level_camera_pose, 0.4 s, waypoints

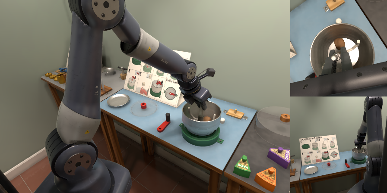R 185 461 631, 39 88 27, 56 0 -83, 13. Base. Camera 1390, -6 53 85, 99 11 0
R546615408539588527556500417013 B500500500

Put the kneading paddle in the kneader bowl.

R546620408540588527557500418000
